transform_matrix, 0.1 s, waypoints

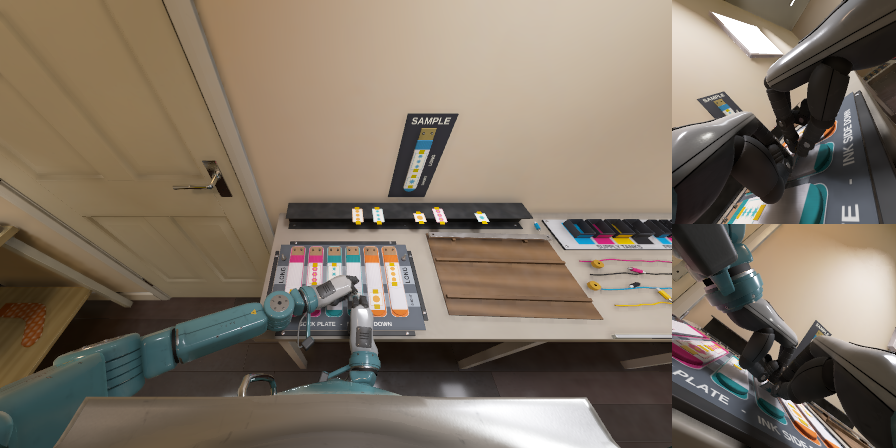R 336 -53 32, 77 0 -64, 64 -12 76, 0, tips 15 42 125, 16 52 126, 7 44 66. L 372 -49 20, 30 -51 -81, -40 70 -59, 0, tips 21 -44 80, 18 -48 125, 6 -44 75. Base. Head 0 50. Camera 111 0 628, 64 0 -77, 0 -100 0
right matrix: 0.076 0.638 0.766 0.336 0.993 -0.120 0.002 -0.053 0.094 0.760 -0.643 0.032; gripper: 0.000; thumb: 0.015 0.042 0.125; index: 0.016 0.052 0.126; middle: 0.007 0.044 0.066
left matrix: -0.866 -0.403 0.297 0.372 -0.501 0.702 -0.506 -0.049 -0.004 -0.587 -0.810 0.020; gripper: 0.000; thumb: 0.021 -0.044 0.080; index: 0.018 -0.048 0.125; middle: 0.006 -0.044 0.075
base: 0.000 0.000 0.000
head: 0.001 0.872

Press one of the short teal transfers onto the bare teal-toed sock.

right matrix: 0.073 0.642 0.763 0.336 0.992 -0.123 0.009 -0.053 0.099 0.757 -0.646 0.032; gripper: 0.001; middle: 0.007 0.044 0.067
left matrix: -0.865 -0.403 0.297 0.371 -0.501 0.703 -0.504 -0.046 -0.006 -0.586 -0.811 0.011; gripper: 0.001; thumb: 0.021 -0.045 0.080; index: 0.017 -0.048 0.124
head: -0.015 0.856
